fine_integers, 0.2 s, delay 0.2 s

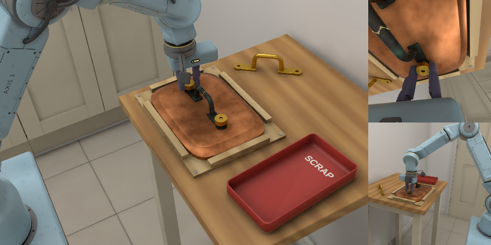R 541 50 48, 0 0 -100, -99 16 0, 24. Camera 198 -744 709, 29 69 -67, 89 -45 -8
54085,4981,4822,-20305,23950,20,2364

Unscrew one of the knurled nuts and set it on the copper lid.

54376,4000,4829,-28384,13453,24,1500
